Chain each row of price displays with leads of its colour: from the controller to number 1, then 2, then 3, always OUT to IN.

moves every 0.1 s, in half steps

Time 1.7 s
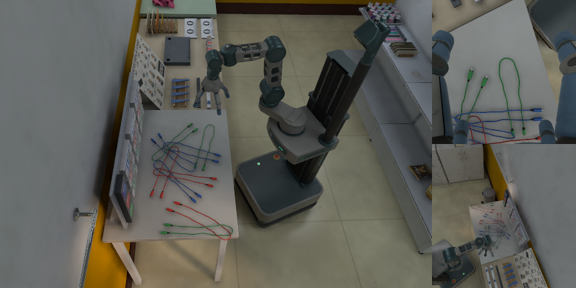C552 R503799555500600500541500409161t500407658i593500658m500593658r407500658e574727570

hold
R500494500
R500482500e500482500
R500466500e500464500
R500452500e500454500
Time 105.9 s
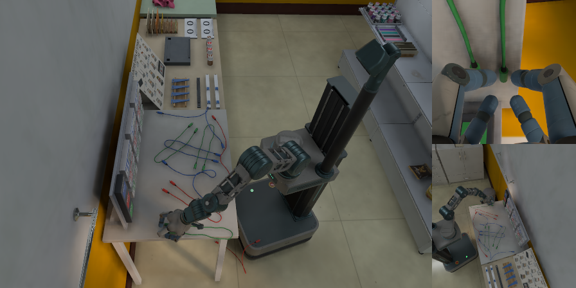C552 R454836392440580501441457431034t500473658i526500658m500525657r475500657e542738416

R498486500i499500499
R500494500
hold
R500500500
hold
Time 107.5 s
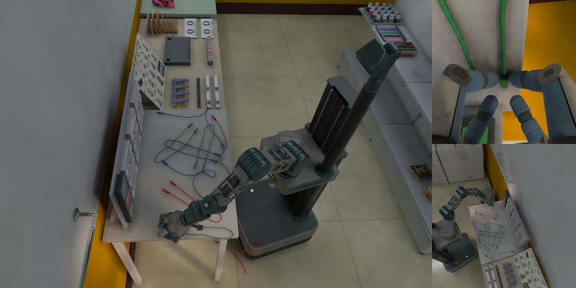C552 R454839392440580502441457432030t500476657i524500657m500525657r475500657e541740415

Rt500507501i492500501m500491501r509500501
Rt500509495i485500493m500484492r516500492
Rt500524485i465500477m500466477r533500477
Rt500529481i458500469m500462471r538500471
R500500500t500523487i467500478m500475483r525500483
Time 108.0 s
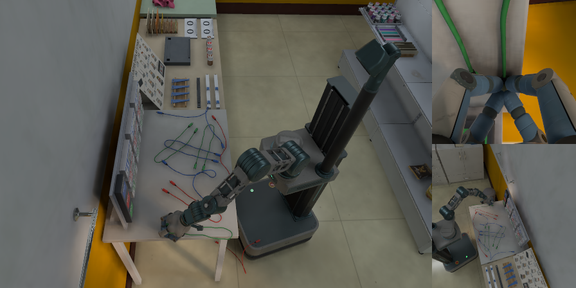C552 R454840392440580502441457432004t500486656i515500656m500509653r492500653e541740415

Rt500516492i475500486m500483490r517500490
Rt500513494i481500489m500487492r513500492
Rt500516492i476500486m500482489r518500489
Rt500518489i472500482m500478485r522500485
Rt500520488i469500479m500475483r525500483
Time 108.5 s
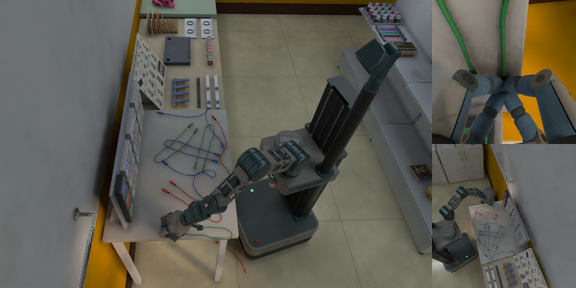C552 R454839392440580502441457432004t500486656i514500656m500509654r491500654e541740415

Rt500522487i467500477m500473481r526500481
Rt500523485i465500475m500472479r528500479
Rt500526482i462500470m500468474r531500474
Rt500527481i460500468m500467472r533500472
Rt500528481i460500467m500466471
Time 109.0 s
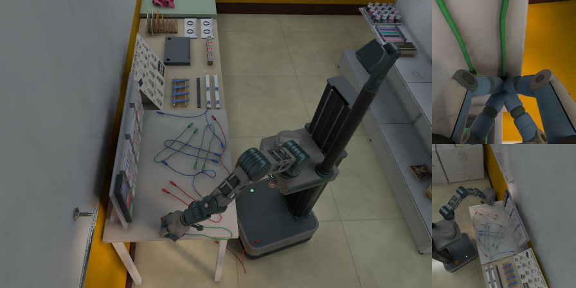C552 R454839392440580502441457432003t500486656i514500656m500508654r492500653e541740415

Rr533500472
hold
hold
R500498500
R502492500
R502476502t500526483i462500471m500469475r531500475
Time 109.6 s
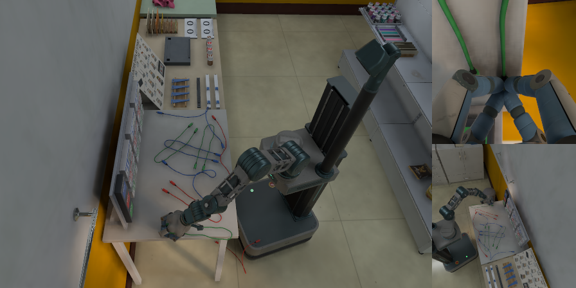C552 R454838392440580502441457432003t500487656i514500656m500508654r492500653e541740415

R501462506500498500500t500521487i469500478m500475482r525500482
R490458518500494500500t500516491i476500485m500482488r517500489
R471460533500492500500t500513493i480500489m500486492r513500492
R444472552500486500500
R427486564500482498500
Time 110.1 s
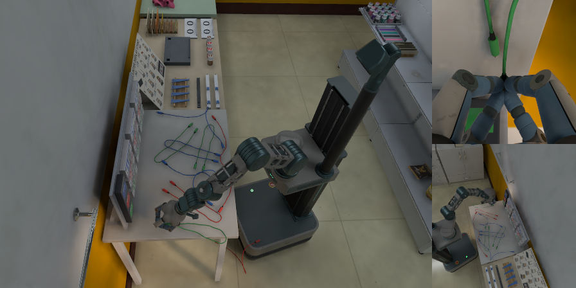C552 R448829398440580498445457428004t500486656i514500657m500509654r491500654e540734422

R422500569500482498500t500515492i478500486m500483489r516500490
R430508561498482498500t500513493i480500488m500485491r514500491
R448510544498486500500
R465506529500492500500
R485504513500496500500
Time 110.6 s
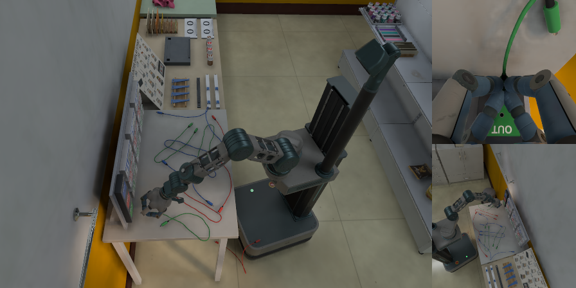C552 R432831412442581491455459421004t500486656i514500657m500509655r491500654e527736434

hold
hold
hold
hold
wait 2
R491484496500506498500
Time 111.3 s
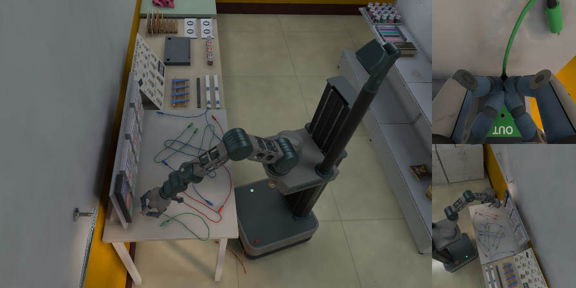C552 R432831412442581491454458421005t500486657i514500657m500509655r491500654e526736434

R481470494501512496500
R473464494501514494500t500515492i478500487m500483489r516500490
R469466493501514494500t500513493i480500488m500485491r514500491
R470476496501510496500
R478490497
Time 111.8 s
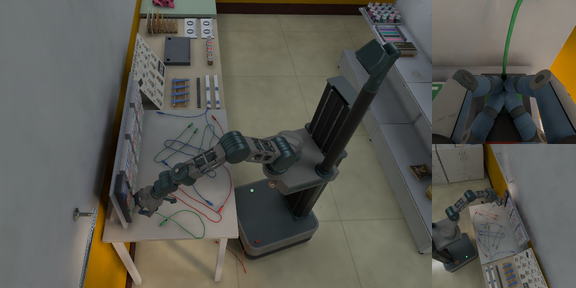C552 R425823410445584497445461426005t500486657i514500657m500509655r491500654e523738432

R486498499499502506500e501512496
R492496500499500514500
R494492499500500518500t500515492i478500487m500483489r516500490
R491492502500500520500t500518490i474500483m500479486r521500487
R485494505497500516500t500521487i470500479m500475482r524500483
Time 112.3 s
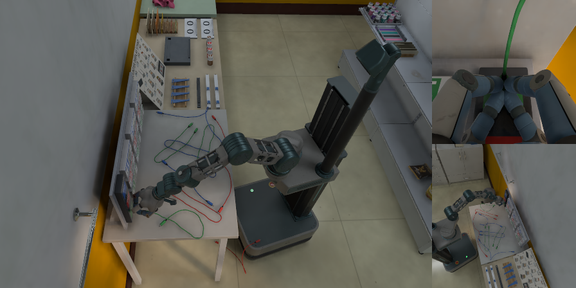C552 R424822410436577497449455426005t500486657i514500657m500509654r491500654e526738431

R479494502494500509500t500523485i466500475m500472478r528500479
R478494506485500503500t500526483i463500471m500469475r531500475
R482494508477500501500t500529480i460500467m500466471r534500471
R486496509477500503500
R487498505483502503500
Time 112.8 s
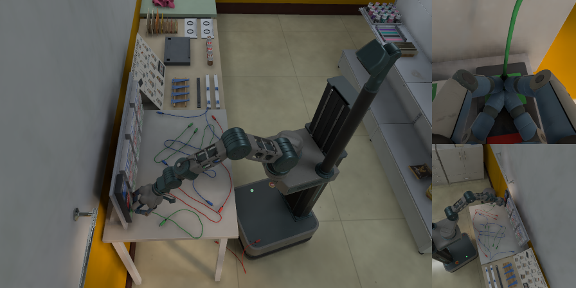C552 R423822411436576486449445434004t500486656i514500657m500508654r492500654e525737436

R485496501501502504500t500528480
R486496497519500506500
R485496493529500506500
R485498493532500505500
R485496495523500505500
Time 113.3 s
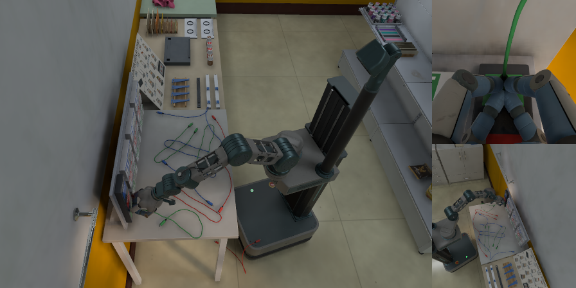C552 R423822410436577500450458424004t500486656i514500657m500508654r492500654e525739430

hold
R483496503497502505500
R483496505487502505500
R481496504487500505500
R482496500
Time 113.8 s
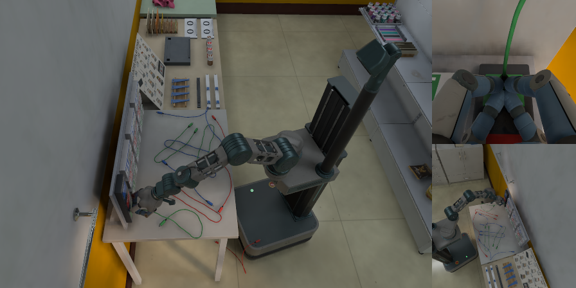C552 R423822410436577497449456426004t500486656i514500657m500508654r492500654e525739431

R482496498497500505500
hold
hold
R484496501489500506500
R483496505478500506500
R482498506472500504500
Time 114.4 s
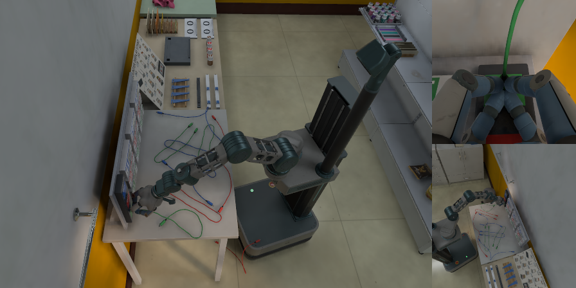C552 R423822411436577492449451429004t500486656i514500657m500508654r492500654e524738433

R483498505472500504500
R484496501491500504500
R485496495513500507500
R484496490527500508500
R484496490531500507500
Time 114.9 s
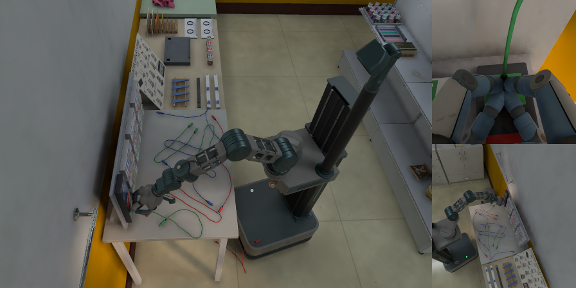C552 R423822411436577492450451429004t500486656i514500657m500508654r492500654e524737433

R483496494527502506500
R482496496519502506500
R482496500501500506500
R481496504487500505500
R479496504485500505500
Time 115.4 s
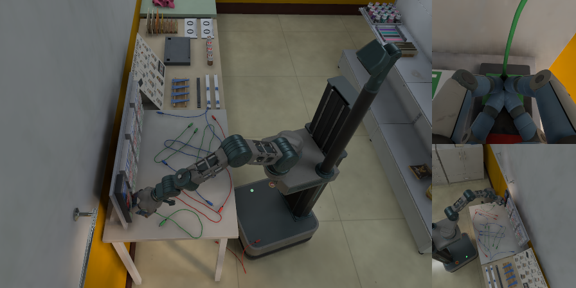C552 R423822410436577500449458425004t500486656i514500657m500508654r492500654e524739430

R479496502491500506500
hold
hold
R486496499
R494498501
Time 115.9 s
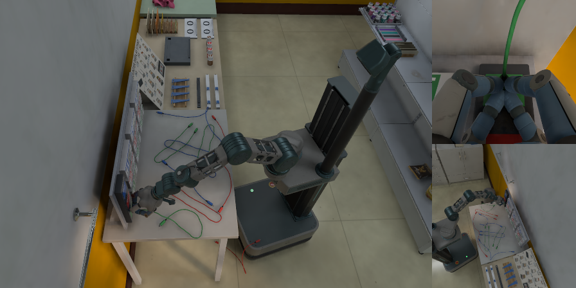C552 R423822410436577497449455426004t500486656i514500657m500508654r492500654e524738431

R500498500
R506498501
R506498499
hold
hold
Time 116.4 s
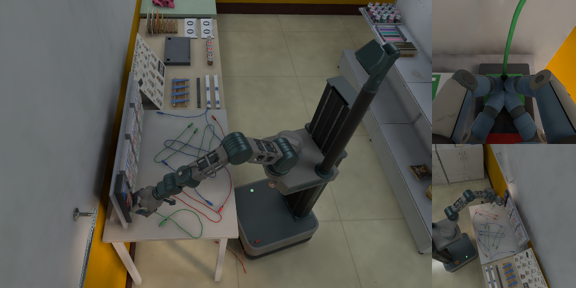C552 R423822410434575497450454427004t500486656i514500657m500508654r492500654e526738431

hold
R502498500t500528481i460500467r533500472
Rt500519488i470500478m500476482r523500482
R500498500t500502496i492500493m500498496r501500496
Rt500490501i509500500m500515503r485500503
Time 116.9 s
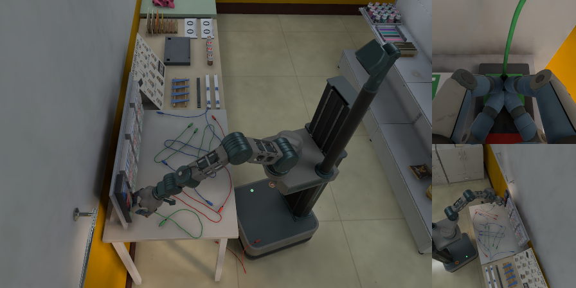C552 R423822410434575497450454426005t500486656i514500656m500509654r491500654e526738431

Rt500488502i512500501m500516504r483500504
Rt500487503i514500502m500514504r486500504
R502498500t500493502i508500502m500510503r491500503
R503494503t500499500i502500500m500508502r492500502
R507490504i499500500m500508502r492500502
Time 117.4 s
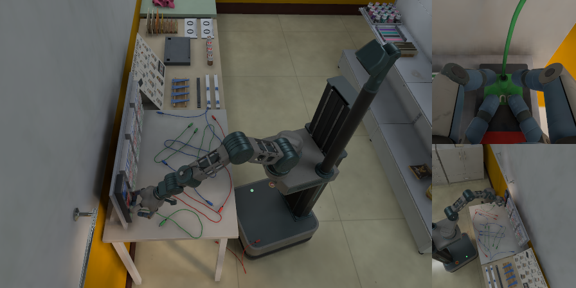C552 R424821410434575497451454426031t500473658i527500657m500522657r478500656e526737431

R518484502m500508502r493500502e520486500
R531480500r495500502e533480499
R549480498499498494500m500499500r501500500e536472502
R561482490500494490500e540466502
R574494481502488480500r503500499e536466504
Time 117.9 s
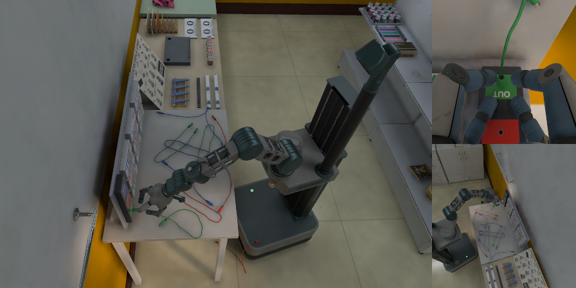C552 R435817409438578495451456425034t500474658i526500657m500527658r473500658e534731432

R582508470504482472500e530474502
R580516468505478468500m500499500e518482502
R572522470505478468500r501500500e508492500
R554518477505484475500
R534514483504490482500
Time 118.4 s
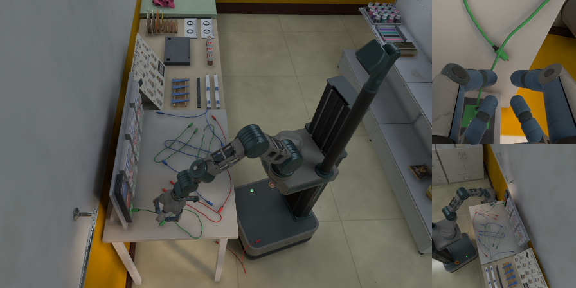C552 R454821402460591490455471416033t500474658i526500657m500526658r474500658e539727431

R517506489
R504502499501498496500
hold
hold
R500500500
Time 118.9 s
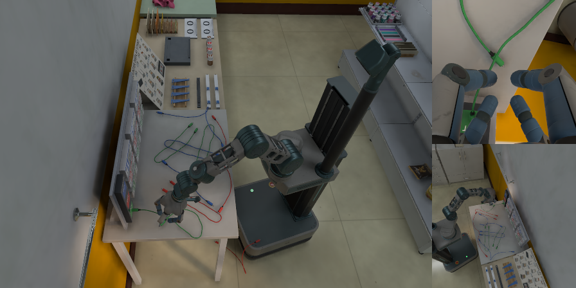C552 R455822401462592490455473415033t500474658i526500657m500526658r474500658e539727431

R498500500500494502500
R494502501497484503500
R487504501497470505500
R479506502496454507500
R475510501494444509500
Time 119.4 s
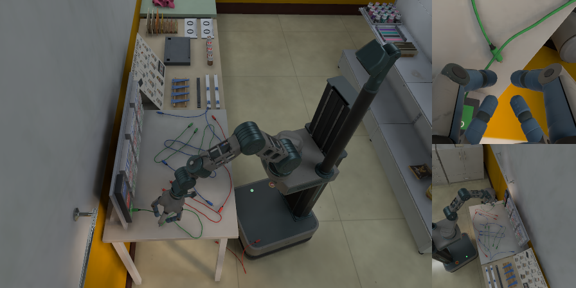C552 R452823401462590479480469407033t500474658i526500657m500526658r474500658e536727435

R473510502492440510500
R477508501492446509500
R484504501493460505500
R492502500495476503500
R498502502498490502500
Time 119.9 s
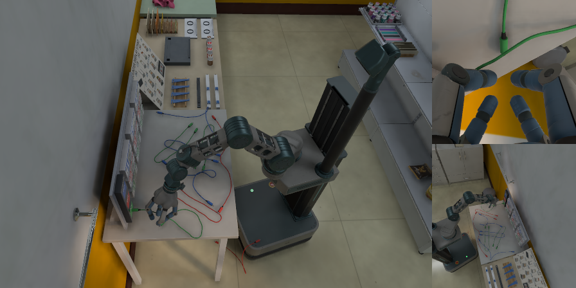C552 R448824401468587461516465408033t500474658i526500657m500526658r474500658e526729443

R500500500
hold
hold
R497512497495500505500
R495526495488500510500
R495540493485500511500
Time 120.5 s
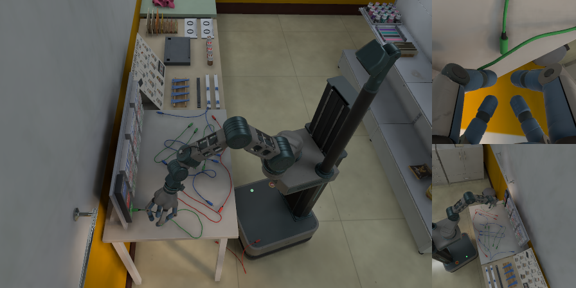C552 R447827400466584458517461409033t500474658i525500657m500526658r474500658e525731444

R495546495488500510500
R497546495
R498542500
R503532505500500502500
R508524510
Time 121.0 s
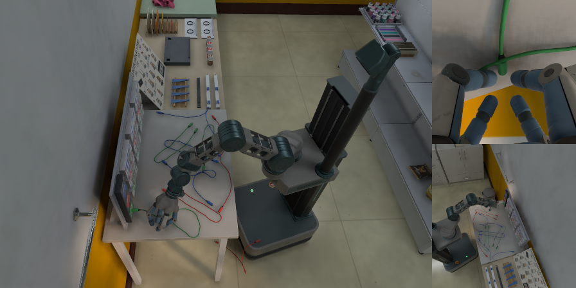C552 R446837399462580453519457412033t500474657i525500657m500526658r474500658e521736445

R516514514
R517506518
R517504518
R513504515t500505501i495500501m500493500r506500500e509500506
R508506510t500505500i496500500m500495499r505500499
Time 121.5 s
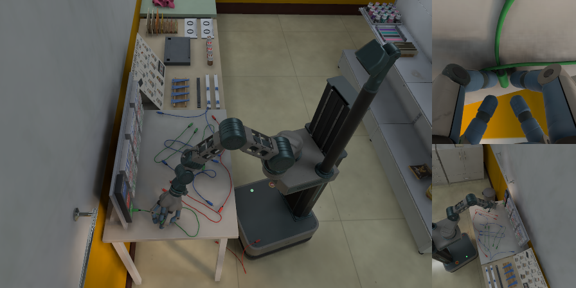C552 R450839403461579453519457412030t500476657i524500657m500525658r475500658e522735446

R505506505t500511495i483500492m500481491r519500491
Rt500522487i467500479m500465478r535500479
Rt500528481i458500468m500458468r541500469
Rt500525484i462500472m500470477r530500477
Rt500521487i467500475m500473479r527500479
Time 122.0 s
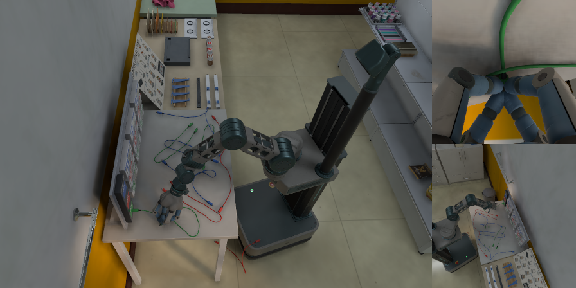C552 R450840404462580453519458412004t500486654i514500654m500508651r492500651e522736447

Rt500516491i473500482m500479486r521500486
Rt500517490i472500480m500478484r522500484
Rt500520488i468500477m500474481r525500481
Rt500522485i465500472m500470476r529500476
hold
Rm500471476
Rr529500477
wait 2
R500496500
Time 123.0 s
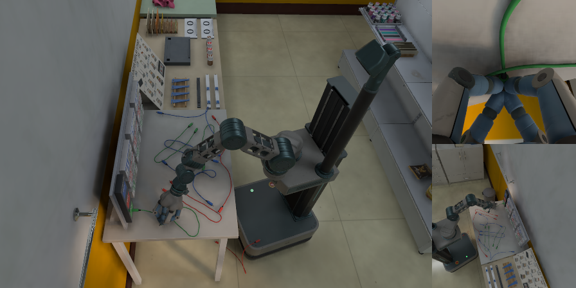C552 R450839404462580453519458412004t500485654i514500654m500508652r492500651e522736447

R502490502
R503476505t500520487i468500475m500473479r526500479
R502464509500504500500t500516491i474500483m500480486r520500486
R492456521500514500500t500510495i482500489m500487492r512500492
R483458533500526500500t500507497i486500492m500491495r508500495
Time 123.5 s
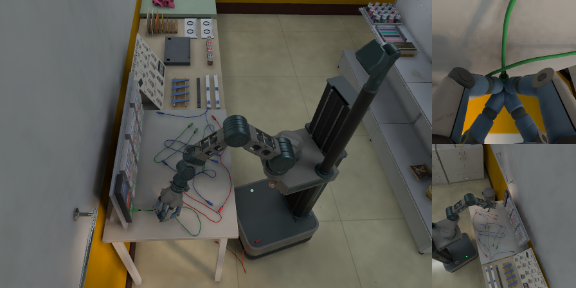C552 R450833406460580455515458411005t500485654i514500654m500509652r491500652e526731447

R469468549500540498500t500508497r509500495
R459482561500554498500t500508496
R447496568500564498500t500512494i481500489m500485491r514500492
R444504572502566500500t500515492i477500485m500481487r519500488
R449508565502560500500t500517490i473500482m500477484r522500485
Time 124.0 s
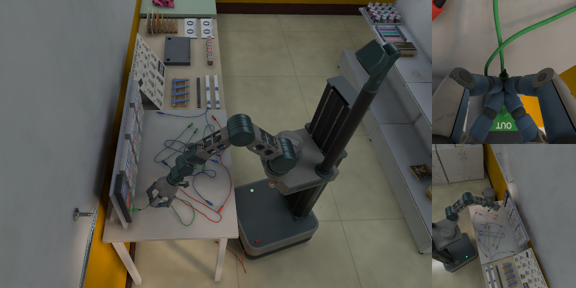C552 R439829422445580478472457414005t500485655i514500655m500509653r491500652e528729445

R455510556502552500500t500520487i469500477m500474480r526500480
R467508542500540500500t500523485i465500473m500471476r529500477
R479508530500526500500t500518489i471500480m500477483r523500484
R490502518502512500500t500513493i478500487m500484490r515500490
Rt500509495i484500491m500490494r509500494
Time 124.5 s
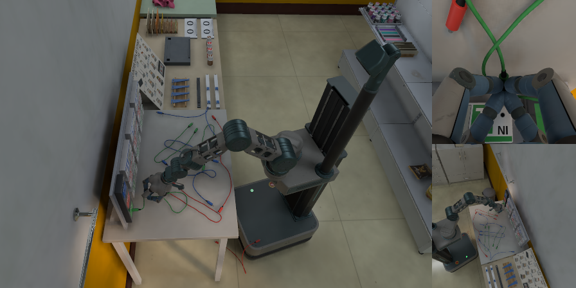C552 R431831432441581495448458426005t500485654i514500655m500509652r492500652e525733443

Rt500509496r510500494
hold
hold
hold
hold
R501502496
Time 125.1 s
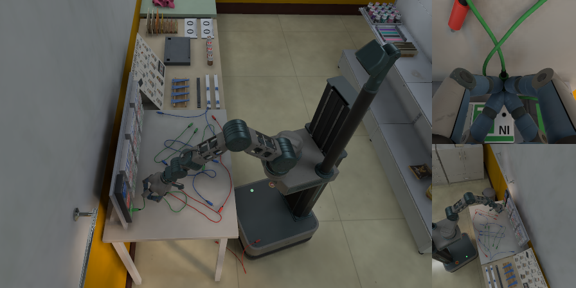C552 R431831433441581496447458426005t500485655i514500655m500510653r491500653e525733443

hold
R498500498
hold
hold
hold
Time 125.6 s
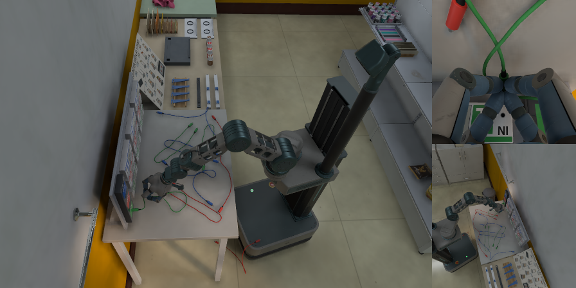C552 R431831432441581496447458426005t500485655i514500655m500510653r491500653e525733443

R490484500499502494500
R477470501500502490500
R465462501501502488500t500511494i481500489m500486492r513500492
R463462500501502488500t500509495i484500491m500488493r511500494
R467474499500502492500
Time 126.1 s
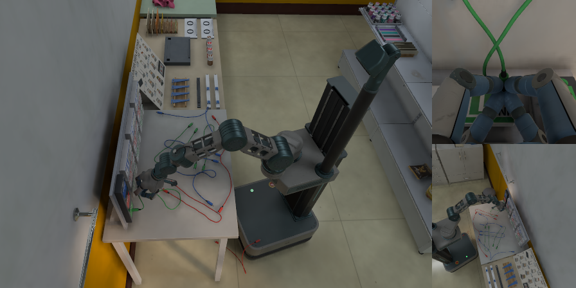C552 R424823432448586498443463427005t500485655i514500655m500509653r491500653e522734444

R475490501
R485498501501500506500
R494498501499500516500
R500496500499500526500
R502494502499500533500
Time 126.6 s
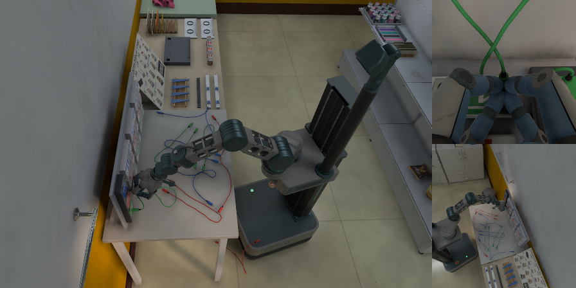C552 R422822432438579497447456427005t500485655i515500655m500510653r491500653e522734443

R496494501499500526500e520502492
R490494500497500516500
R487496501491500506500t500511495i481500489m500486492r514500492
R487500505484500501500t500514492i477500485m500482488r518500488
R490500508478502499500t500517490i473500482m500478485r522500485
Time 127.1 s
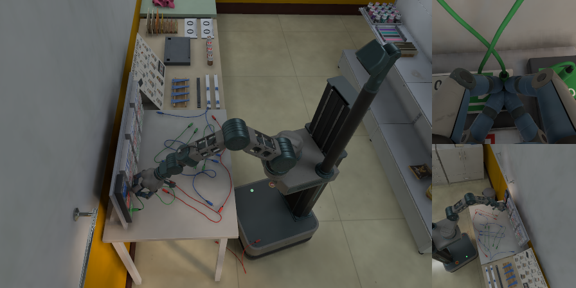C552 R420821432432572491452446431005t500485655i515500655m500509653r491500653e524734445

R492500509475502501500t500520488i469500478m500474481r525500482
R493498505492500500500t500522486i465500474m500471478r528500478
R492498498514500501500t500525483i462500470m500468474r531500474
R491498494528500502500
R491498492534500503500
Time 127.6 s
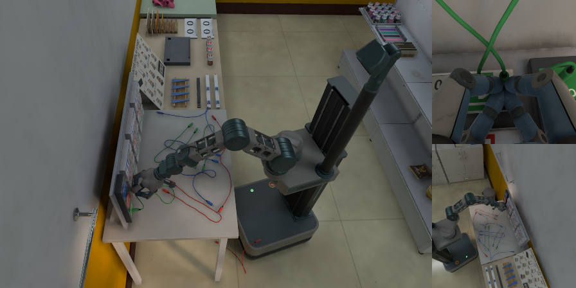C552 R420821432432573493451447430004t500485655i515500655m500508653r492500653e524734444

R491498494528500504500
R491498496518500504500
R489498502500500502500
R489498504487502501500
R489498506487502501500
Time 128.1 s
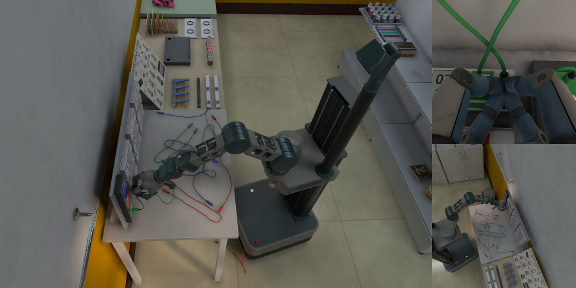C552 R420821432431573499452453426004t500486655i515500656m500508653r492500653e524735441

R489498504492500500500
R489498502
hold
hold
R488498499
R486498499
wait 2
